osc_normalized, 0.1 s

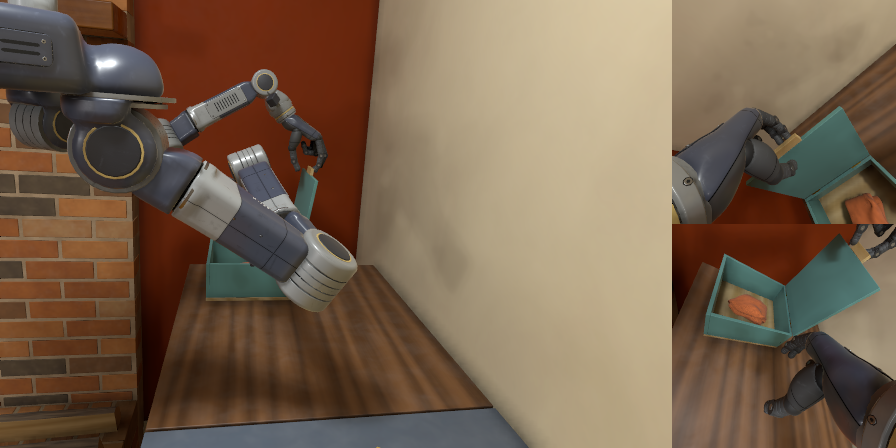R 440 8 948, 0 0 -100, 83 56 0, 80, tips 15 -1 124, 23 94 126, 6 94 125, -10 40 66, -22 39 59. L 664 156 1116, 4 -2 -100, -81 59 -4, 32, tips 15 -23 124, 23 -71 126, 6 -70 125, -10 -40 67, -21 -39 60. Base. Camera -106 -829 1270, 65 72 -24, 75 -65 8

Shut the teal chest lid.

[0.000, 0.000, 0.000, 0.000, 0.000, 0.000, -0.67, 0.000, 0.000, 0.000, 0.000, 0.000, 0.000, 0.000, 0.000, 0.000, 0.000, 0.000, 0.000, 0.000, 0.000, 0.000, -0.073, 0.043, -0.005, -0.028, -0.037, -0.011, 0.40, 0.000, -0.014, -0.003, 0.000, 0.006, -0.003, 0.000, 0.000, 0.000, 0.000, -0.003, -0.009, 0.000, 0.000, 0.000, 0.000, 0.000, 0.000]
